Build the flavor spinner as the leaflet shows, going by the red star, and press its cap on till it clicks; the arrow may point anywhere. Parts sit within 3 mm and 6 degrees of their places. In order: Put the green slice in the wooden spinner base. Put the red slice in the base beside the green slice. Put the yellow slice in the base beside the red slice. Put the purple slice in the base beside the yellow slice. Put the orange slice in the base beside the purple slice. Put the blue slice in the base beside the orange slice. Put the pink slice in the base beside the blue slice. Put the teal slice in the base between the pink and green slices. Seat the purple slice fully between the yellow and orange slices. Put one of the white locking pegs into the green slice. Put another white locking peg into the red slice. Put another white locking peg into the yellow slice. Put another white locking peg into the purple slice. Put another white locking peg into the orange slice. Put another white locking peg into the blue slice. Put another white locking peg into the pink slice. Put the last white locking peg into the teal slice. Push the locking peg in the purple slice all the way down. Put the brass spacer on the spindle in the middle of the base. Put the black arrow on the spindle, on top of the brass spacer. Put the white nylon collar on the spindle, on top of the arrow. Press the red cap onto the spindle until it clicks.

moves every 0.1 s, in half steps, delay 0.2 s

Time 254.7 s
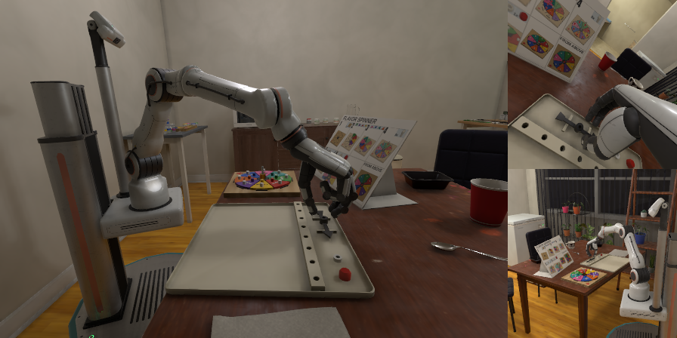C515 R543568395499600500600501493030t522541676i534592678m509593678r486557593l470555585e430482455

hold
hold
hold
R498496503
hold
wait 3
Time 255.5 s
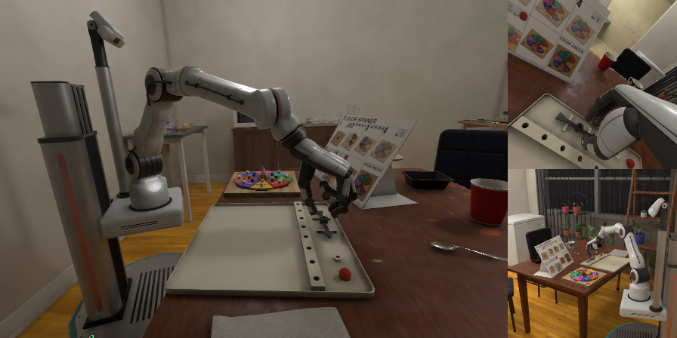C515 R543568395499600500600501493030t522541676i534592678m509593678r486557593l470555585e430482455

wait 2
R502504513
R505514524
R503524523
R500528516
R500524509
R500516504501502498500
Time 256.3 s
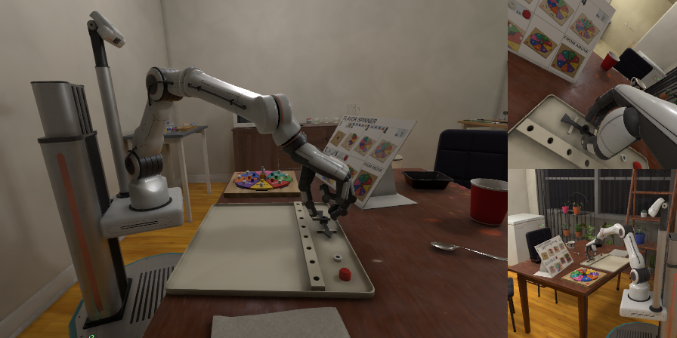C515 R544573399499600500600501493030t522541676i534592678m509593678r486557593l470555585e431482456

R499506502
R497500501498500499500
hold
hold
Rt500502500i500498500m500496499
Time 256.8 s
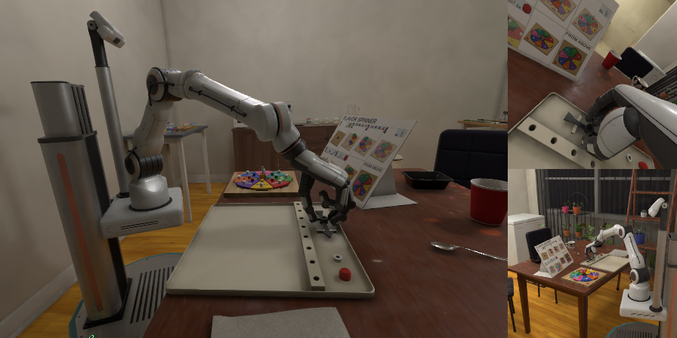C515 R544575399500600500600500492030t522541676i534592678m509593678r486557593l470555585e431482456

Rt500504500i500496500m500494499
Rt500504500i500496500
Rt500504500i500495500m500496500
Rt500504500i500495500m500496500
Ri500495500m500496500
Rt499504500i500495500m500496500
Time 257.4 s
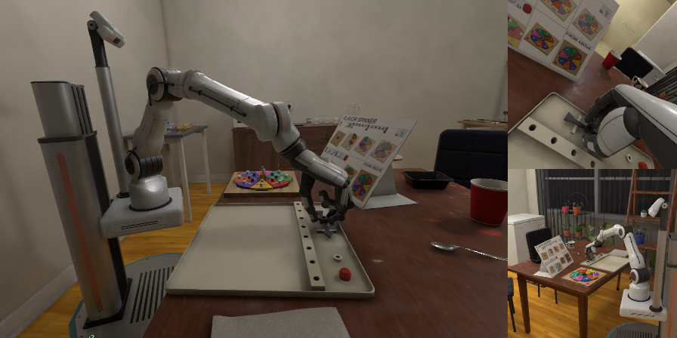C515 R544575399500600500600500492018t522546676i534585678m509585678r486557593l470555585e431482457

Rt499499500i500495500m500501500
Rt500502500i499499500m500500499
Rt501507498i499499499m500498499r500500498l500500498
Rt501510497i499499498m500496499r500500496l501500496
R497488501t501505499i500499499m500498500r500500496l501501496
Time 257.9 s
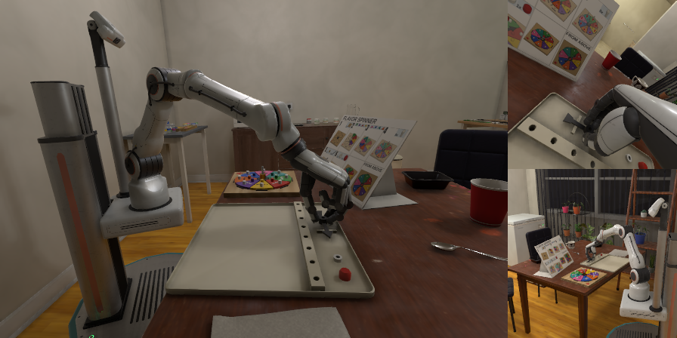C515 R544575399500600500600500492015t521546677i534582678m509584677r486557593l470555585e431482457

R497476501i499497499m500497499r500500496l501501496
R495462509t500505499i499496499r500500496l501501496
R489456524500502500500t500506498r500501496
R479452553500504500500t500508498i500496499m500496499r500501496l500501497
R466454580500506500500t501508498i500495499r500501496l500501497
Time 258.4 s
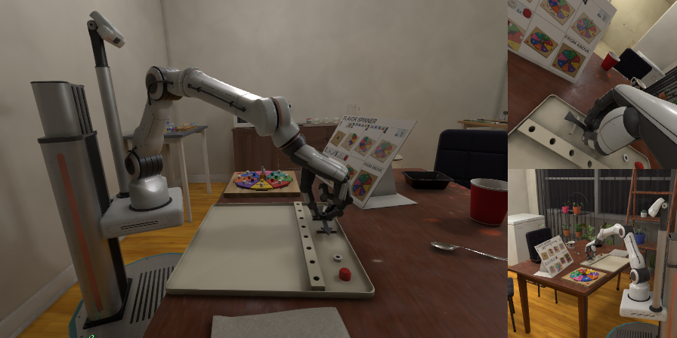C515 R543570400500600500600500492014t522548677i533583678m509583678r486557587l470557578e428479459

R459458601500508500500t501509498i499495499m500495498r499501496l500501497
R455464610501510503500t501510497i499495498m499494497r499501496l500501497
R452472616501510503500t501511497r499501497
R451476617501510503500r500502498l500501498
R451480617501508503500i499495499m500495498
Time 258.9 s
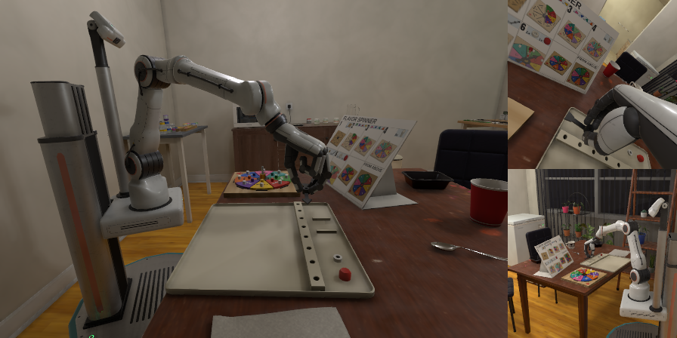C515 R532558428501600500599499483012t522549676i534582678m508583677r486559580l469558573e410467477

R452484616501508503500
R451486617501510503500
R451488617501510503500
R453490618501510503500
R455494615501510503500
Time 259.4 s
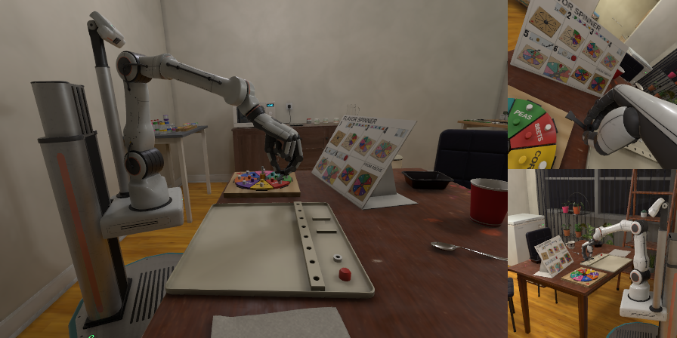C515 R519554461501600499597499474012t522549676i534582678m509583677r486560580l469559572e388463489

R458496605501508503500
R463500594503506502500
R470504577503506502500
R476508558
R486510536501502503500
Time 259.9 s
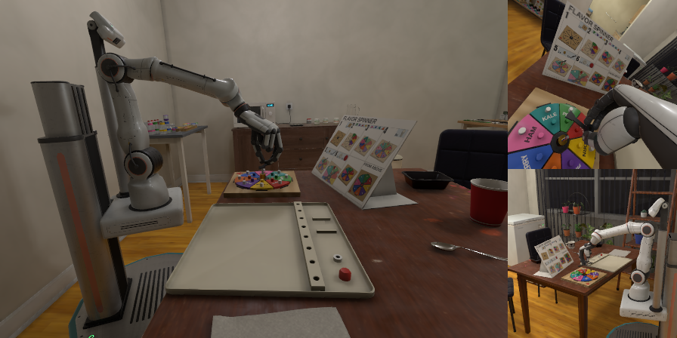C515 R509553486502600499594498467012t522549676i534582678m509583677r486560580l469559572e375464488

R495512518
R499508506t499510497r499501499
R499502502503500502500
hold
hold
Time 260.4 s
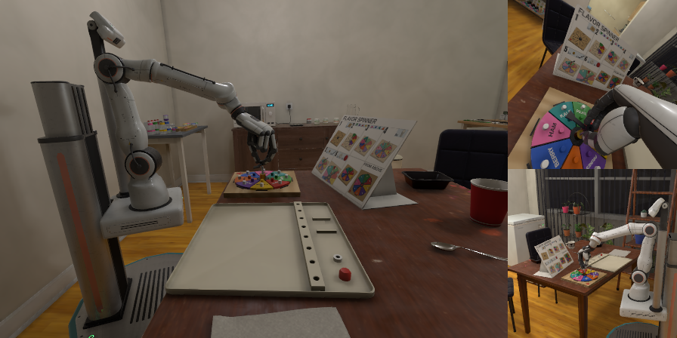C515 R506556493500600500594500465012t522549676i534582678m509583677r485561579l469559572e374464487

hold
hold
R501500498
hold
R499500497
hold
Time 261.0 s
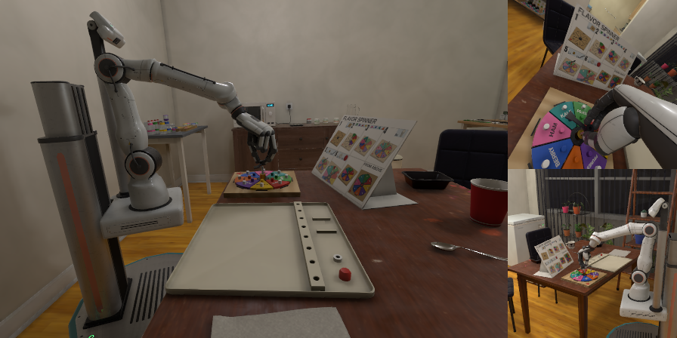C515 R506556493500600500594500465012t522549676i534582678m509583677r485561579l469559572e375464487

hold
hold
hold
R500500500498500499500
hold
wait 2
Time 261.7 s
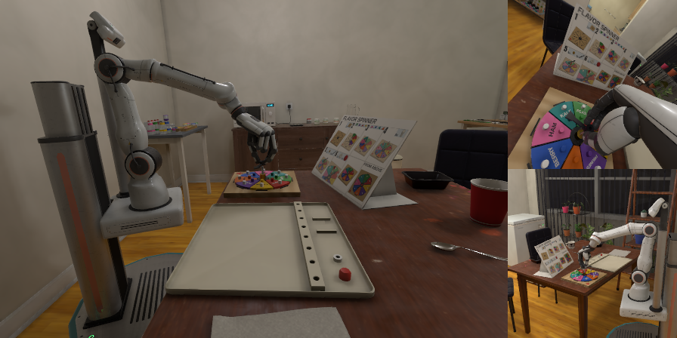C515 R506556493500600500594500465012t522549676i534582678m509583677r485561579l469559572e375464487

R501504498
R501510498
R499512497
R499510497
hold
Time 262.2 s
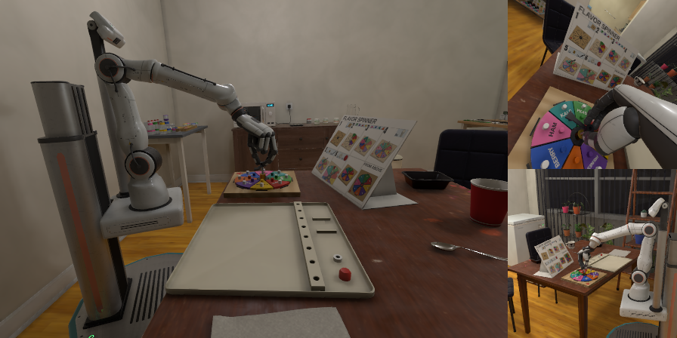C515 R507558493500600500594500465012t522549676i534582678m509583677r485561579l469559572e375464488

R500502500
hold
hold
R500508500
R500520500
R498526499
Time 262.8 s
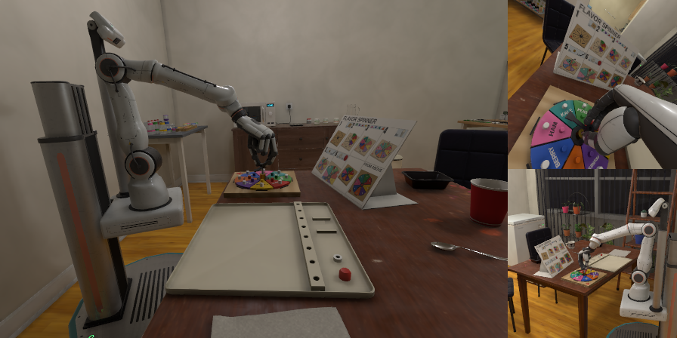C515 R507559493500600500594500465012t522549676i534582678m509583677r485561579l469559572e376464488

R500526500
R500520500
R500514500
hold
hold
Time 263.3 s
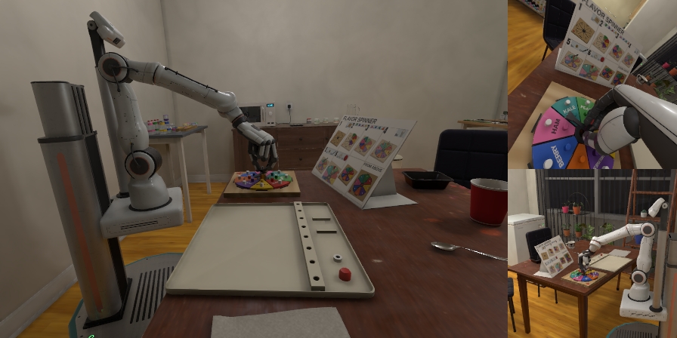C515 R506566493500600500594500465012t522549676i534582678m509583677r485561579l469559572e378464488

hold
Rt499507498i499497499m500496498
Rt500502499i500499499m500499499
Rt500499500i500501500m500501500
Rt500499500i500501500
Rt500499500i500502500m500502500
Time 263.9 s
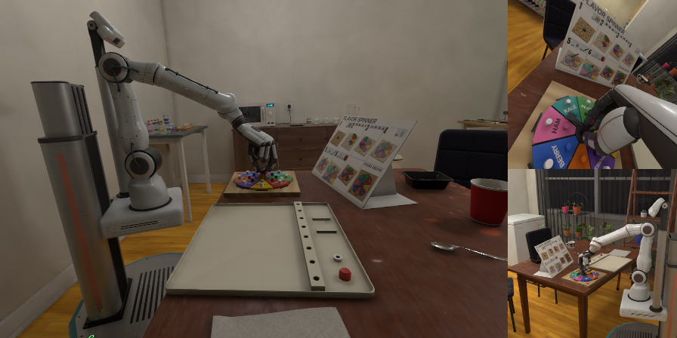C515 R507566493500600500594500465013t522548676i534582678m509583677r485561579l469559572e378464488

R498500499t500498500i500503500m500503500
Rt500494500i500508500m500506500r500499502l500499502
Rt500494500i500508500m500507500
Rt500496500r500497509l501497507
Rt500499500r500498506l501498505
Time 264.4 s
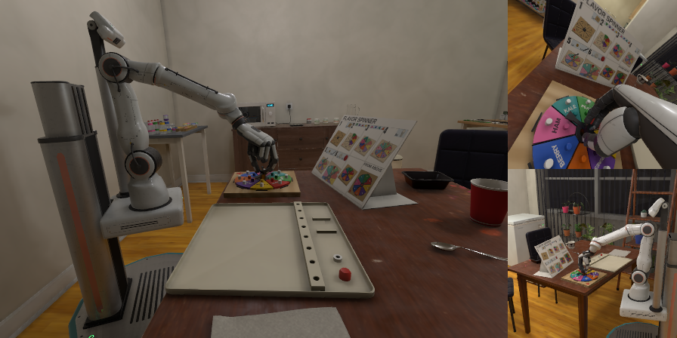C515 R506566493500600500594500465024t521543677i534588678m509588677r485560580l468559573e378464488

R500498500r501496506l501498508
R500488500r501498505
R500474500l501500505
R500454496r500500503
R501438489500502500500r499501502
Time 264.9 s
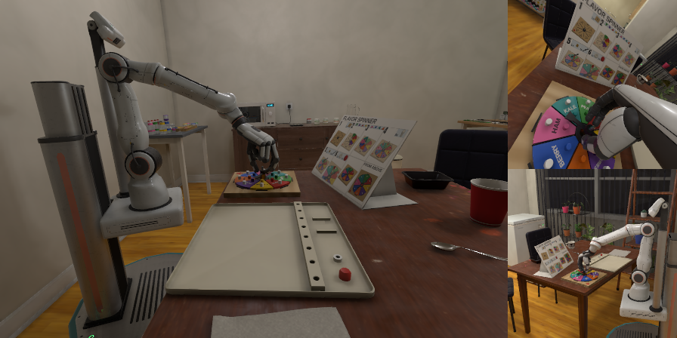C515 R507564493500600500594500465030t521541677i534592678m509592677r487556590l469555583e377464488

R508442466502506501500r499501502
R514460443502508501500
R514478439500510500500r500501501
R511488449498510499500
R509496464
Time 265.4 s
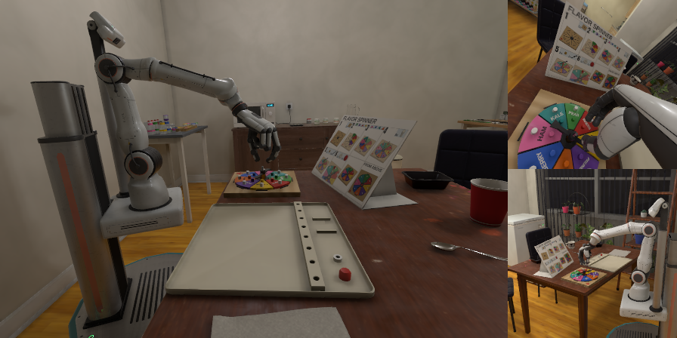C515 R509551483500600501592500460030t521541677i534592678m509592677r486557593l470556584e376464489

R506502478499502502500
R503502490499502502500
hold
hold
hold
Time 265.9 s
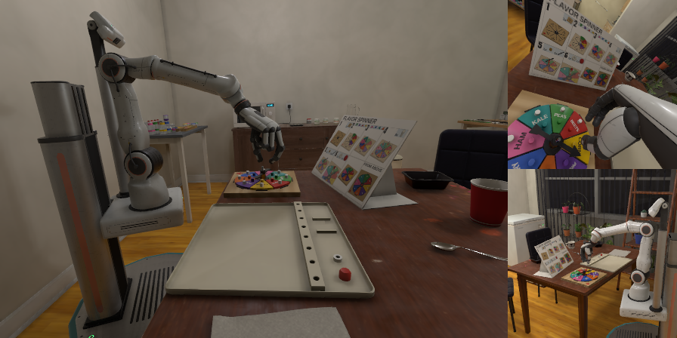C515 R511551477500600500590500457030t521541677i534592678m509592677r486557594l470556584e378464489

Rt500499500i500503501m500499500
Rt499487503i498517504m499490494
Rt499467503i496534504m499471467
Rt500457501i493545499m500470442
Rt501459496i493538494m502483446
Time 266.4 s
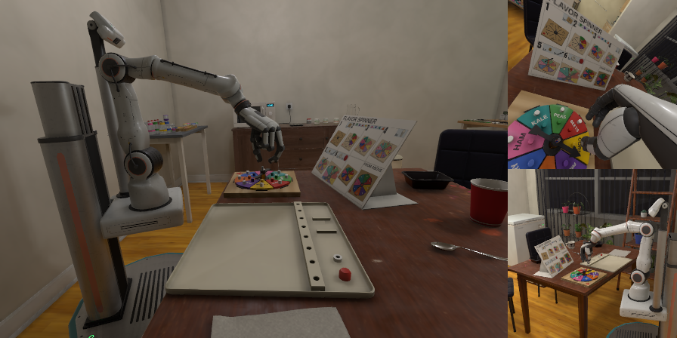C515 R511551477500600500590500457046t520527679i532610682m507578666r486557594l470556584e378464489

Rt501474495i492522494m501500466
Ri494509497m500501485
Rm500500493
Rm500500497
hold
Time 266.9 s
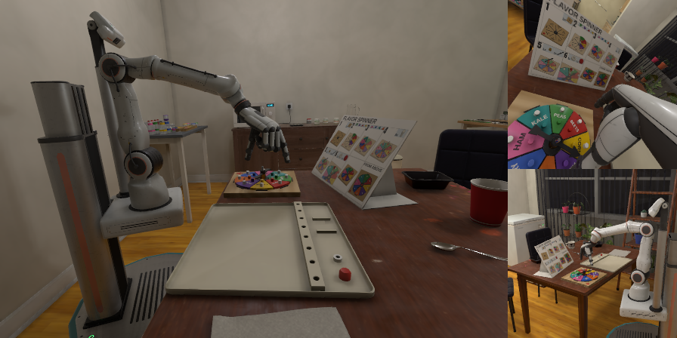C515 R511551477500600500590500457099t521485675i521649676m509561606r486557594l470556584e378464489

R499496493t500510502i500495502
R503490483500502500500t500516502i500489502
R507486463500506500500t500515501i500489502
R511490440500510500500t500510499i500490500
R515494421500514500500t500509500i500489500
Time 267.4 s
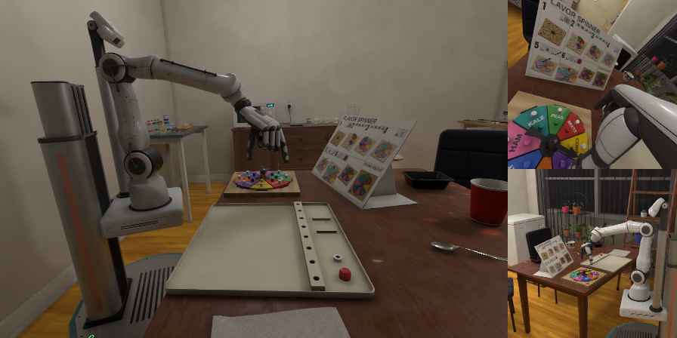C515 R512549473500600500589500455079t522499677i521638678m509562606r486557594l470556584e379464490

R517498413498516499500t500512500i500490500
R518500411498516499500t500514500i500489500
R519502410498514499500i500489500
R518504409498514499500t500508499i500489500
R517506410498516499500t500508493i500489494
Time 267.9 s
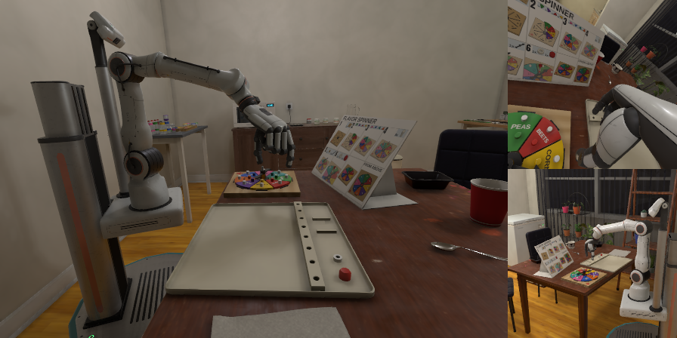C515 R517549449500600501583501444054t522516677i522621678m509562606r486557594l470556584e388463489

R517506413498516499500t500510486i500489487
R518506411497514498500t500507486i501488479
R518508411497514498500t500502493i502489485
R518508411498516499500t501505491i502490492
R518510411498516499500t502510493i501491499
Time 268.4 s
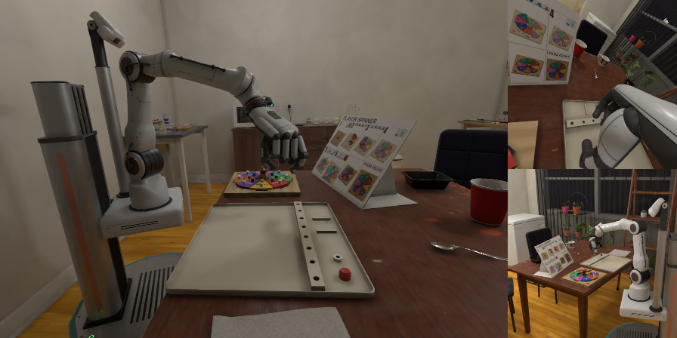C515 R522551422500600501573501432031t522528662i523599657m509562606r486557594l470556584e401465483

R517510413496516500500t502512494
R518512411496516500500
R518512411497514498500t499495502i500498499
R517514413497514498500t500497499i501495498m500500498r500500498l500500499
R517514413497514498500t500503499i500499499m500500499r500500501l500499500
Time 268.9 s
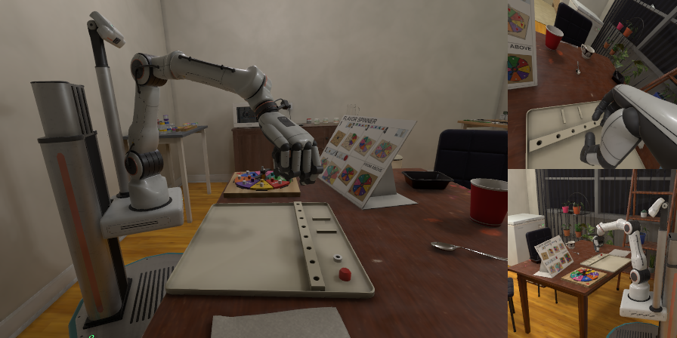C515 R527554398500600501563501422019t523537656i524592657m509562606r486557594l470556584e414469473

R517516413498516499500t501505498i500498499r500501500
R517518413498516499500t501504500i500501501m500500501r500500501
R518520416497514498500t500501500i500499500l501500500
R517524418497514498500t500503499i500497499m500500498r500500498l501501498
R517528427497512498500t500501500i500501500m500500501r500500501l501500500
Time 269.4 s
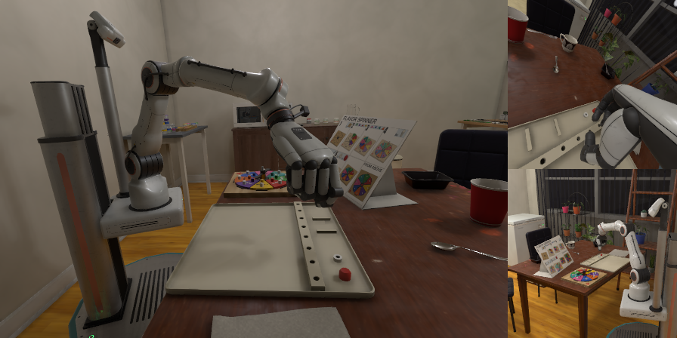C515 R532559376500600501552501415014t524541655i525591657m509562605r486557594l469555584e427478460

R512530438497512498500i500501500r500500501
R509526459497508498500r500500501
R506522478
R502514492
R498504499
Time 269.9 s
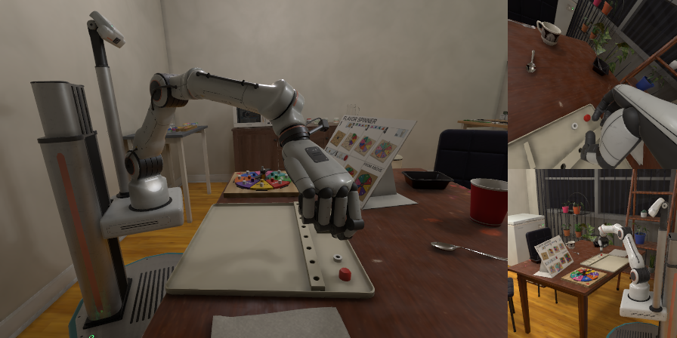C515 R535568361500600501545500411013t524542655i525591656m509562606r486557594l470555584e435487451

R499500502498502499500
R499498502
hold
hold
hold
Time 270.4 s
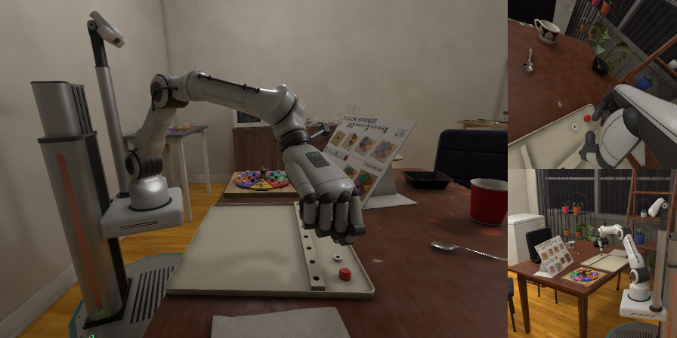C515 R535568361501600500545500410013t524542655i525591656m509562606r486557594l470555584e435487451

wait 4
R496496502
hold
hold
hold
R509502505
R518510505
R526522508
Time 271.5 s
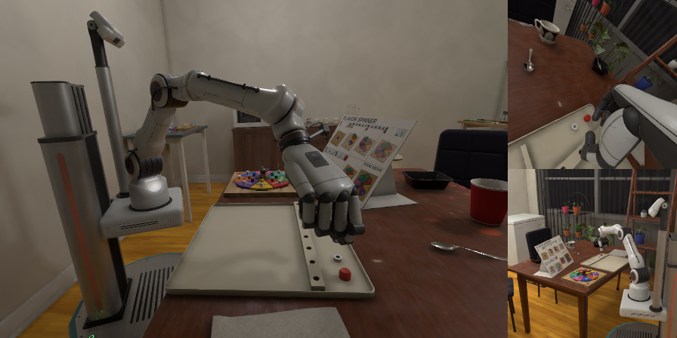C515 R536568361501600500545499410013t524542655i525591656m509562606r486557594l470555584e435488452

R527530509
R518538508
R505540503
R498536499
R497530501
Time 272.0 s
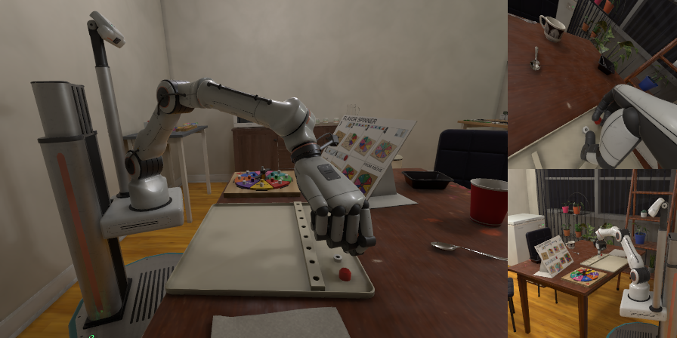C515 R541577362500600500545500411013t524542655i525591656m509562606r486557594l470555584e440492450

R497522501
R499514502
hold
R497500501
hold
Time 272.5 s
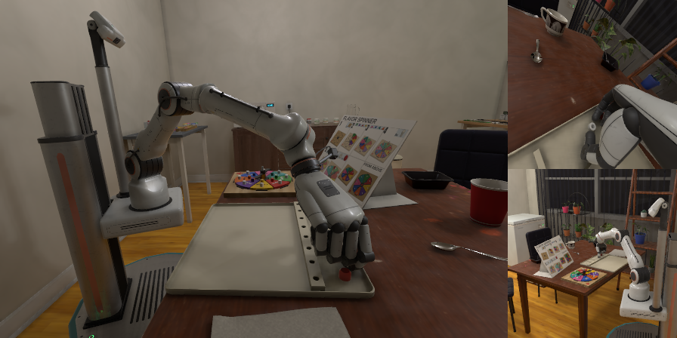C515 R541583362501600500545500410013t524542655i525591656m509562606r486557594l470555584e441493450

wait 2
Rt500503500i500498501
Rt500506500i500496501
Rt500505500
Rt500503500i500495500
Rt500502500i500495500
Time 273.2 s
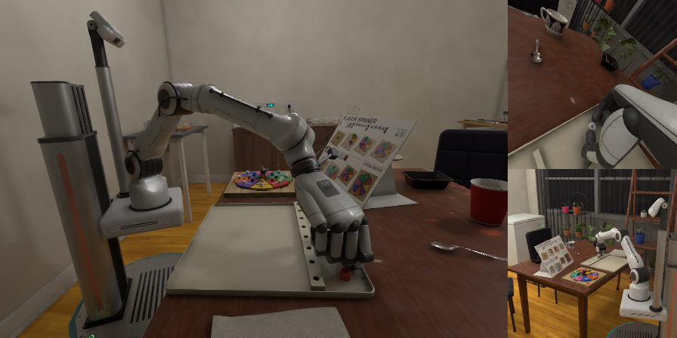C515 R541583362501600500545499410006t524547655i525588657m509562606r486557594l470555584e441493450

Rt500502500i501495500
Rt500502500i501495500
Rt500503500i500499500
Rt500503498i500496498m500500498r500500499l500501499
Rt501509495i501492495m500500495r500500496l500501497
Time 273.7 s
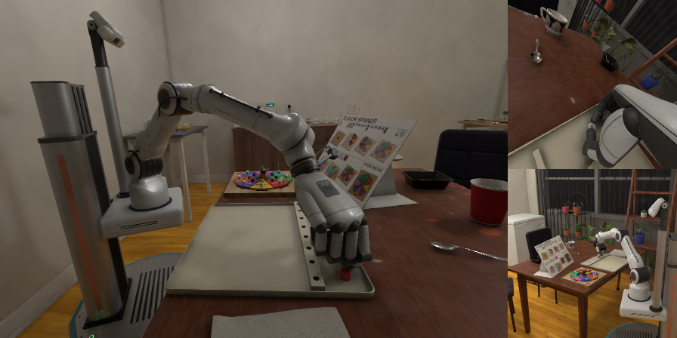C515 R541583362501600500545500410002t524549655i526583657m509561605r486557594l470555584e441493450

Rt502512493i502487493l501500496
Ri502489494m500500495r500500496l501501496
R499496502t502513494i502487494m500500495r500500496l501501496
R499490502r500500496
R499482502m500500496r500501496l500501497
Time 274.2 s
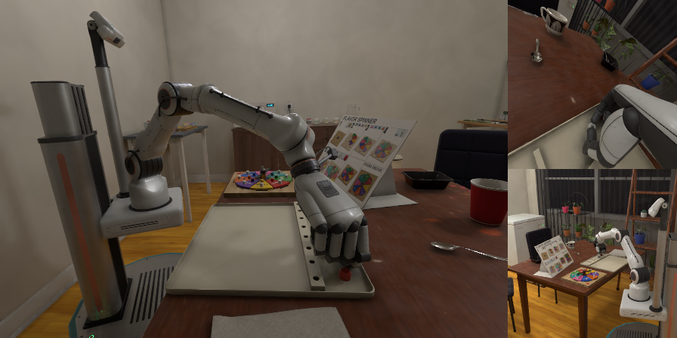C515 R541583362501600500545500410001t524550654i526582655m509562598r486557588l470557579e441493450

R499478502m500500496r500501496l500501497
R498474503
R494466519500496500500m500500496r499501496l500501497
R487458539500494500500
R480456563500490500500m500501497r499501497l500501498
